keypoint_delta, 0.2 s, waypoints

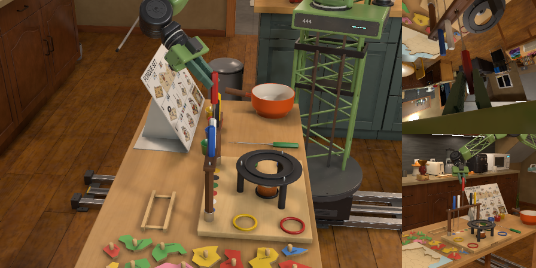R 37 524 1195, 64 61 -47, 58 0 81, 17. Base. Camera 885, 0 49 87, 100 0 0

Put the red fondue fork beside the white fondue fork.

R500548500510500514490500486 B500500500
